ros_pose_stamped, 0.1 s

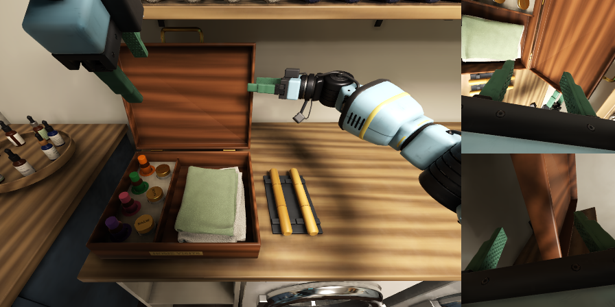R 704 -75 273, 33 94 -7, -92 34 20, 95. L 430 134 405, 55 0 -84, 84 2 55, 65. Base. Head 0 42. Camera 149 0 503, 74 0 -67, 0 -100 0
right_pose: {position: {x: 0.7045, y: -0.0751, z: 0.2729}, orientation: {x: -0.360, y: 0.636, z: 0.449, w: 0.514}}
right_gripper: {position: 0.0950}
left_pose: {position: {x: 0.4300, y: 0.1340, z: 0.4047}, orientation: {x: 0.672, y: 0.683, z: 0.201, w: 0.202}}
left_gripper: {position: 0.0653}
base: {forward: 0.0000, left: 0.0000, turn_left: 0.000}
head: {pan: 0.000, tilt: 0.733}

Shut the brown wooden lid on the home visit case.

right_pose: {position: {x: 0.7135, y: -0.0471, z: 0.2729}, orientation: {x: -0.360, y: 0.637, z: 0.448, w: 0.514}}
base: {forward: 0.0001, left: 0.0000, turn_left: 0.000}
head: {pan: 0.000, tilt: 0.732}
